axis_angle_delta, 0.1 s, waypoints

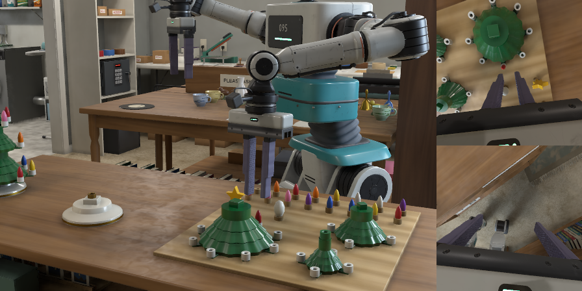R 404 -176 1032, 0 0 -100, 0 -100 0, 128. L 453 458 846, 4 3 -100, 54 -84 0, 28. Base. Camera 955 1465 1203, -37 -90 -23, -92 38 0

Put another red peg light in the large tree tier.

left position: -3.2 -8.4 1.1; rotation: 0.54 -0.84 0.00 9.6
base: 0.0 0.0 0.0
